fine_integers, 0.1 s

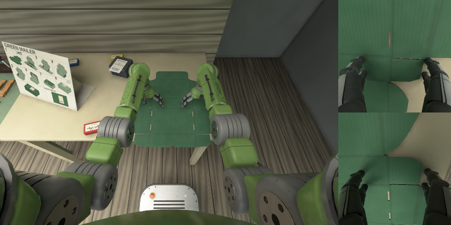R 600 -157 817, 0 6 -100, 1 -100 -6, 126, tips 18 -74 147, 18 74 147, -18 73 147, -18 -74 147. L 604 115 818, 0 -7 -100, 1 100 -7, 126, tips 18 74 147, 18 -74 147, -18 -74 147, -18 74 146. Base. Head 0 59. Camera 100 0 1556, 51 0 -86, 0 -100 0
59995,-15698,81687,-30814,-116,-62,12610,1842,-7391,14664,1842,7377,14683,-1842,7275,14680,-1842,-7385,14665,60367,11460,81767,84,31371,-1142,12610,1847,7407,14651,1842,-7400,14658,-1842,-7400,14658,-1842,7432,14645,0,0,0,-10,10311

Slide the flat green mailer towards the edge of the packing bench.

59863,-15689,81387,-30706,-47,5,12610,1842,-7381,14669,1842,7239,14680,-1842,7090,14805,-1842,-7362,14674,60352,11429,81606,38,31383,-1243,12610,1904,7370,14705,1842,-7409,14653,-1842,-7408,14653,-1842,7409,14653,-896,1,0,-7,10311
